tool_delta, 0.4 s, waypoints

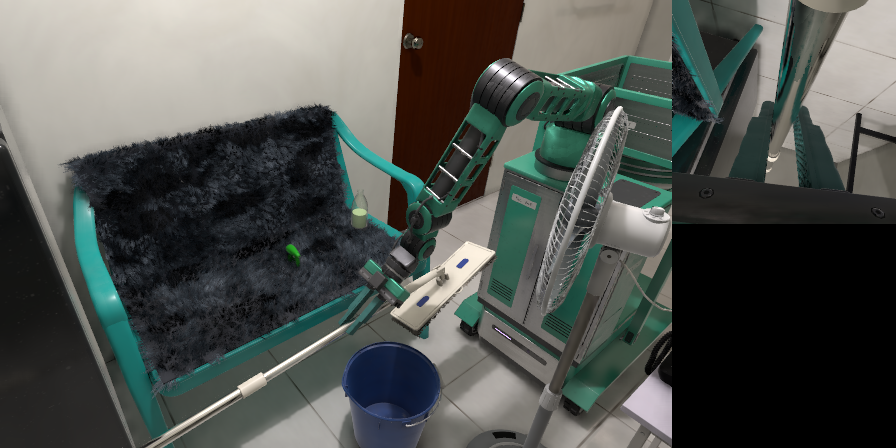R 33 814 809, -64 68 -36, 61 15 -78, 21. Camera 1331, 0 53 85, 100 0 0

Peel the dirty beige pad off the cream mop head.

R464465490495498496479
